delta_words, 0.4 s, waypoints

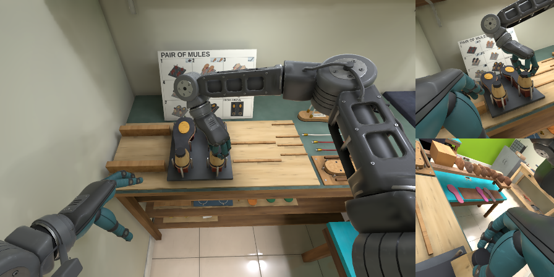R 32 502 371, 2 100 -2, 62 -3 -78, 26, tips 15 26 124, 24 66 125, 6 67 125, -10 40 63. L -166 415 151, 37 91 18, 2 18 -98, 96, tips 15 12 123, 21 -106 124, 4 -106 125, -13 -107 122. Head -46 50. Camera 1522, 0 77 64, 100 0 0

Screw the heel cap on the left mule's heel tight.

R right 2 down 1 cw 52 close 14t501516496i499493498m500491497r500500496 L right 0 E501500
